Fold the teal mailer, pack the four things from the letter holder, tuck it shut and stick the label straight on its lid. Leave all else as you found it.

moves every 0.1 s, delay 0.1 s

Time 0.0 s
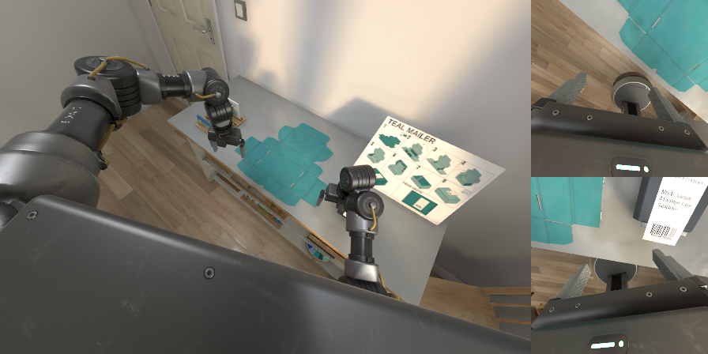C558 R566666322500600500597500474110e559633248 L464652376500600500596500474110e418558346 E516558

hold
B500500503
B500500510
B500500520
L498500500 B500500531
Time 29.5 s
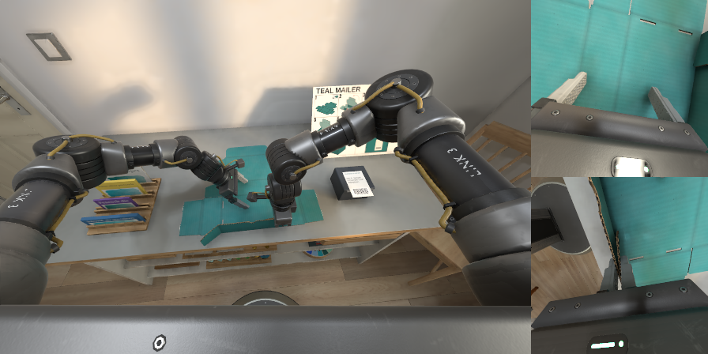C552 R512649320499600501489499599007e563547331 L482658353553584505510500400110e399572319 E500553

R501469503500498500540
R502467506500496500540
R504475513500490500540
R507486521500484501540
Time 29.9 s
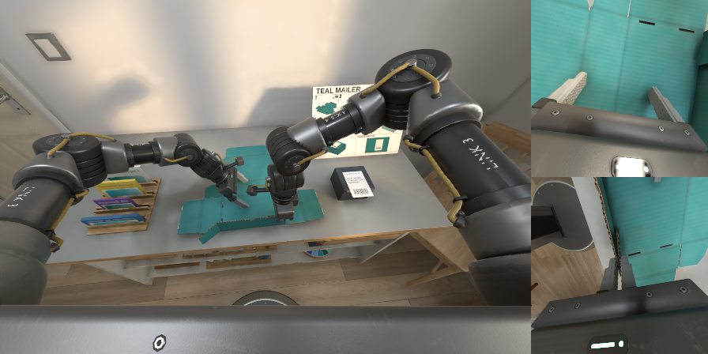C552 R513639321500600500485500599008e564539331 L482656353554584502509496401110e399571319 E500553

R509495526500480501540
R497506492499507499540 L500500501498500500500
R494507483500515499527
R494504485
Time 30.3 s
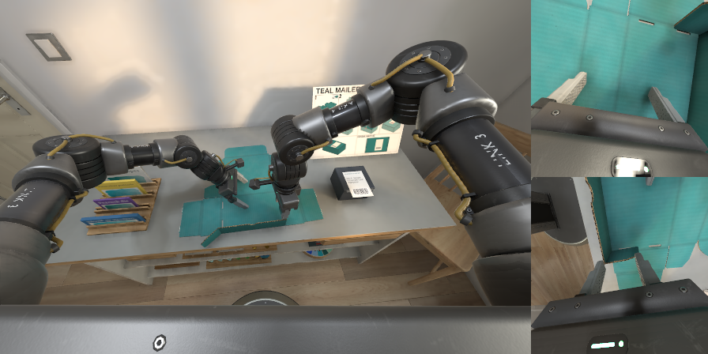C552 R515637326499600500473500596053e566536331 L482657353553584504510499400110e398572318 E500553

hold
hold
hold
R500501502500499500500
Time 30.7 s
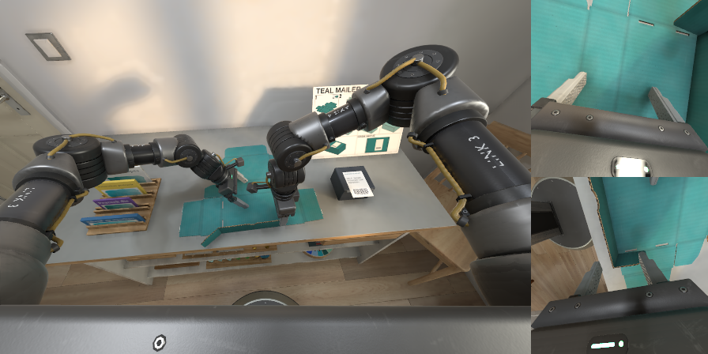C552 R513638322500600501482499598066e565537331 L482657353554584503510498400110e399572318 E500553

R503500510500492500500 L499503500500499500500
R507499519500485501500e507493499 L499505500500498501500
R510498525500481501500 L499508500500497501500
R510498526500480501500 L499509499500497502500
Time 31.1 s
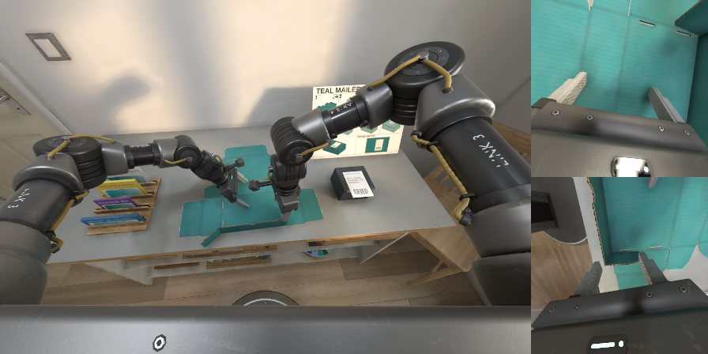C552 R515638327499600501469499595066e566536331 L482657353554584505511499401110e399572318 E500553

R510499527501480501500 L499509499
R509499527501480500500
R509499527501480500500
R509498527500480501500
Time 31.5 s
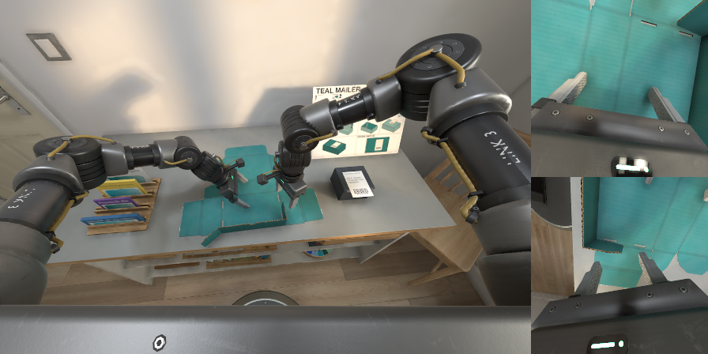C552 R518637336498600501447498585066e570534331 L482658353553585506512500401110e399572318 E500553

R510498527500480501500
R509498527501480501500
R508500526501480500500
R507501525501480500500
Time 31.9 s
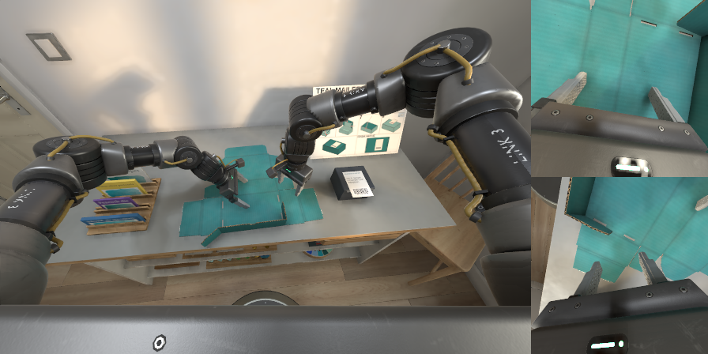C552 R522636348497600501424497564066e572532330 L482658354553585506512500401110e399572318 E500553

R505504523500480500500
R503508520500480501500
R501511517500480501500e497512502
R500512516501480501500e499516502
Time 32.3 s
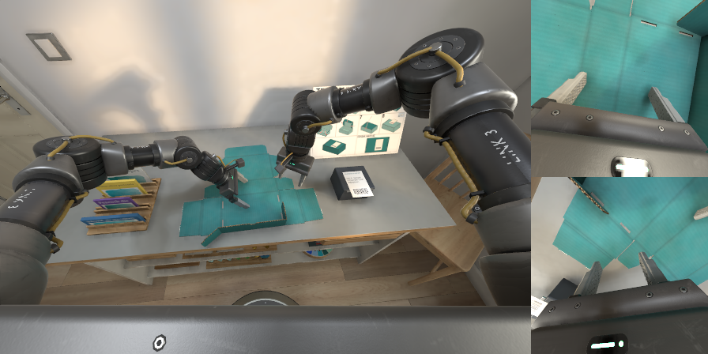C552 R524638356497600500409497541066e570532331 L482658354553584506512500401110e399572318 E500553

R499513516501480501500e498517502
R500514516501480500500e492515501
R500513516501480500500e493514501
R499513516501480500500e493515502
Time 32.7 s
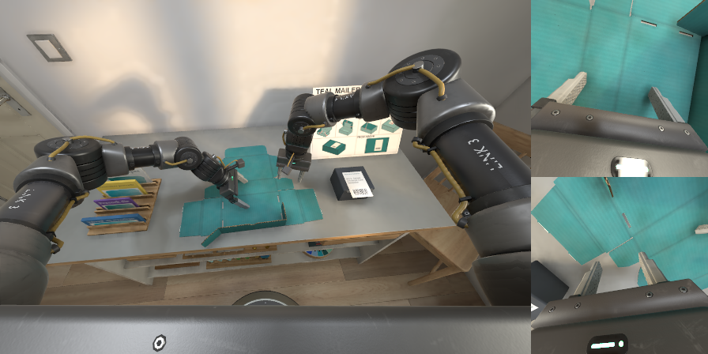C552 R524643362496600500401496514066e569539331 L482658354553585506512500401110e399572318 E500553

R499513516500481501500
R500512515500482501500
R500508510501488500500
R499504505501494500500
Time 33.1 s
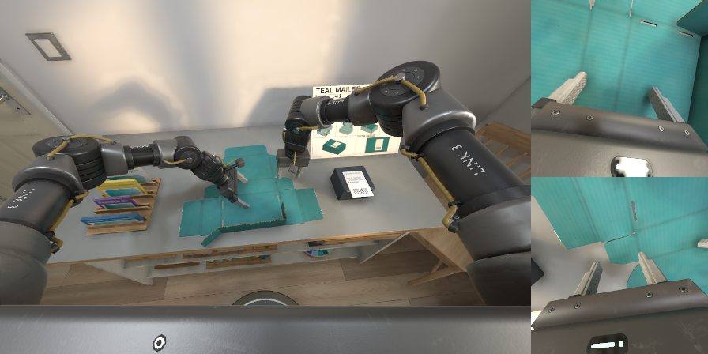C552 R524647367495600499401495491066e565543331 L482657353553585506512500401110e398572318 E500553

hold
hold
R500518501500501500500e502522499
R499534502
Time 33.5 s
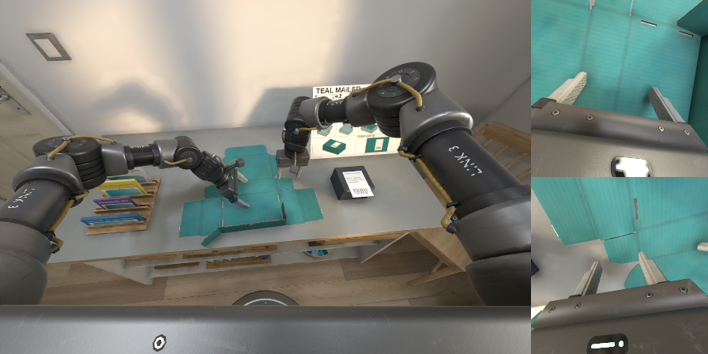C552 R523648368495600500401495486066e564544331 L482657354553585506512500401110e399572318 E500553

R500536501499501500500
R498521502
R498509501
R497503500
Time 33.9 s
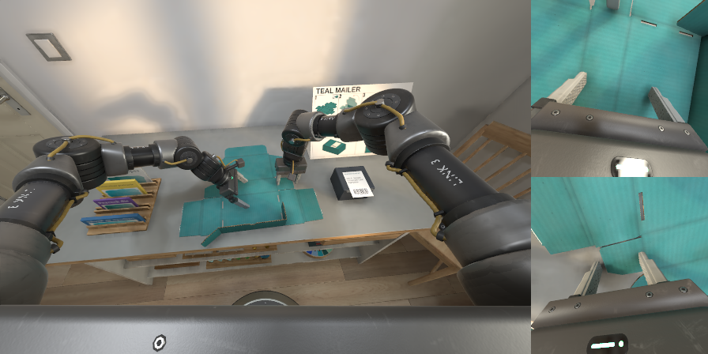C552 R523659368495600499401495487066e562555331 L482658353553585506512500401110e399572318 E500553

R495502500
R493502500
R493502500500500501500
R494501500
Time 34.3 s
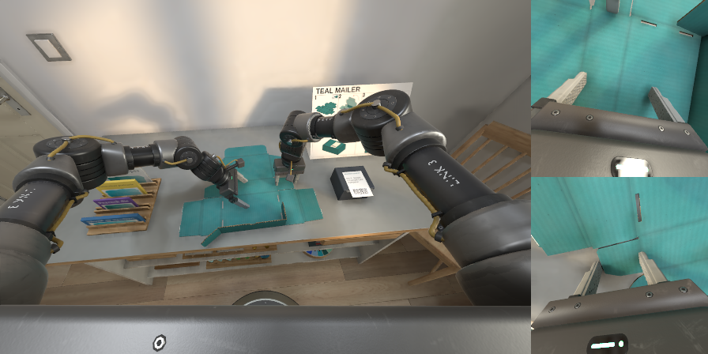C552 R522659368496600499401496487066e560555331 L482658354553585506512500401110e398572318 E500553

R496499501
R496497501
R496493501
R496490500
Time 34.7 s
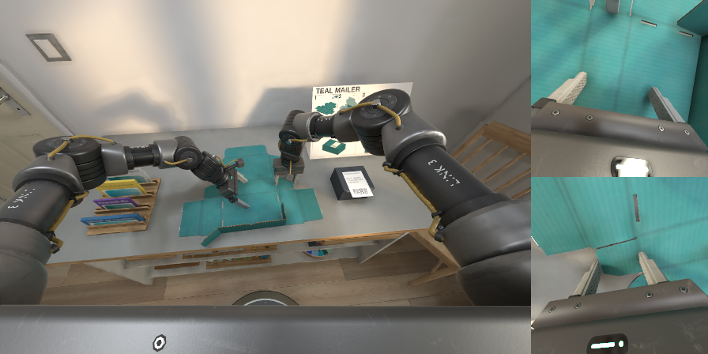C552 R521658368496600499401496487066e560555331 L482658353553585506512500401110e398572318 E500553

R495488500
R493487500
R491485500499500503500
R490484500499500506500
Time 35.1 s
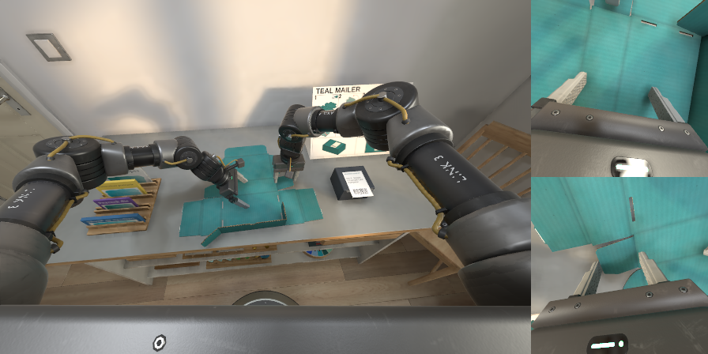C552 R520653367496600500401496487067e561552331 L482658353553585506512500401110e398572318 E500553

R488484500499500507500
R486484499499500508500
R483484499499500508500
R482487499498500508500
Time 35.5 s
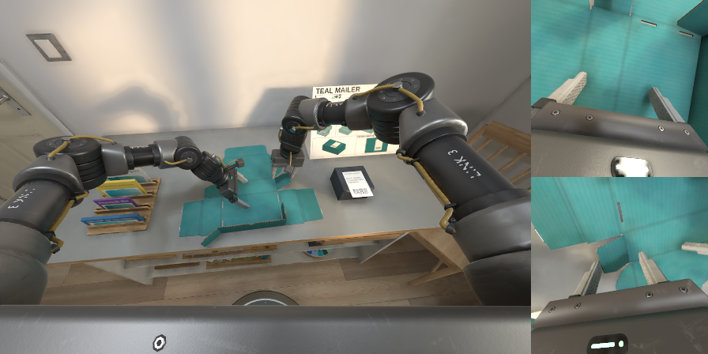C552 R517647367488599499402488487066e565548331 L482658354553585506512500401110e398572318 E500553

R480493498498499507500
R479498498499499507500
R476502498499500508500
R473505498499500509500
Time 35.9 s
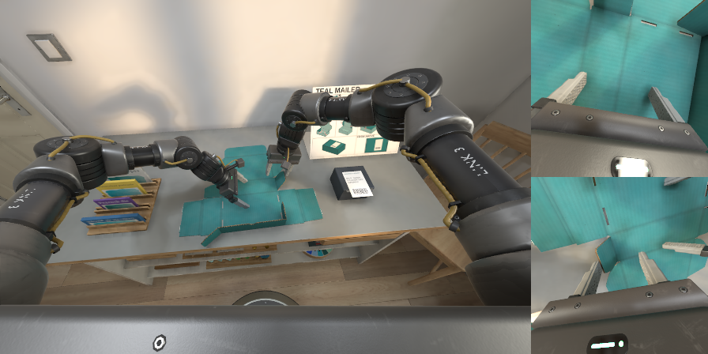C552 R511642367481598498403480487066e566546332 L482658354553585506512500401110e398572319 E500553

R470509497498499509500
R472505499499500508500
R475506498499500508500
R477510498499500508500
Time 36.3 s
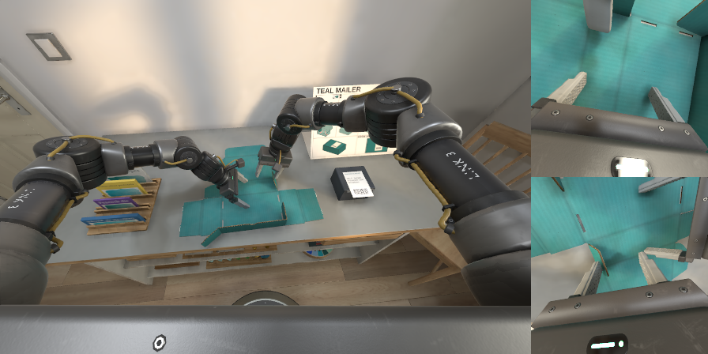C552 R500644365471596496405471488066e564550331 L483658353553584506512500401110e399572318 E500553

R481516498499500507500
R484519499499500506500
R488521499499500506500
R492521500499500506500
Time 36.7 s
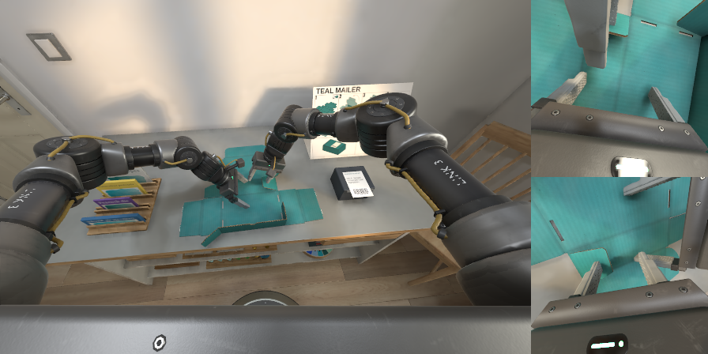C552 R493650364462592494408462488066e562556330 L482658353553584506512500401110e399572318 E500553

R496515501
R499507501500500502500
hold
hold
